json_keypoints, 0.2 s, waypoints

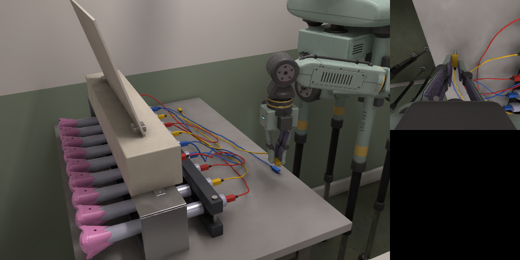R 599 181 89, 0 0 -100, 93 -36 0, 12. Base. Camera 1235 771 600, -48 -75 -45, -83 56 -4
{"arm": {"points": [598.5, 181.2, 209.1, 584.1, 187.2, 89.0, 614.0, 175.8, 89.1]}, "base": [0.0, 0.0, 0.000]}

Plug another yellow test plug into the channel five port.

{"arm": {"points": [634.1, 118.8, 244.4, 625.9, 125.2, 124.4, 641.9, 112.5, 124.4]}, "base": [-0.6, -0.2, 0.000]}
